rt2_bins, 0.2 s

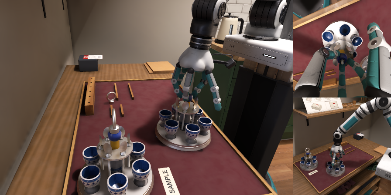R 551 151 157, 9 -2 -100, 100 3 9, 28, tips 0 -22 147, 96 -31 142, 13 17 147, -13 17 147, -93 -30 143. Base. Camera 937 601 431, -42 -79 -45, -89 45 4

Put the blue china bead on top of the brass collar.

0 128 128 128 128 128 128 208 128 125 129 128 128 128 129 130 129 127 130 129 128 128 128 128 128 128
